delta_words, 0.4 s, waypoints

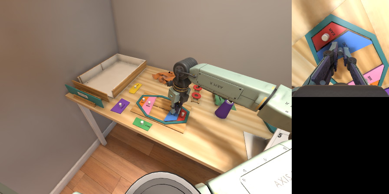R 151 471 390, 0 100 -1, -89 0 -46, 11. Base. Camera 510, 0 69 72, 100 0 0

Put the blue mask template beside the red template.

R right 3 down 4 near 3 close 11 B500500500
